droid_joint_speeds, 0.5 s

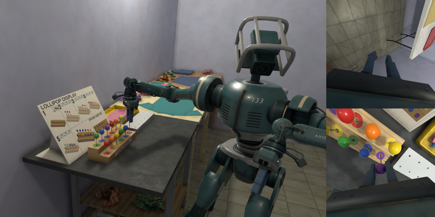R joints -49 60 68 106 -105 109 8, 225 -587 119, 0 0 -100, -35 -94 0, 25. L joints 95 65 -89 141 61 -83 -12, 409 217 182, 57 0 -82, 82 1 57, 28. Torso joints 354. Base. Camera 1122 424 659, -72 -62 -33, -67 74 7

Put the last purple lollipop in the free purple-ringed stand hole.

[0.00, -0.02, -0.06, -0.01, -0.01, -0.06, 0.00, 0.81, 0.00, 0.00, 0.00, 0.00, 0.00, 0.00, 0.00, 0.74, 0.000, 0.000, 0.000, 0.000]
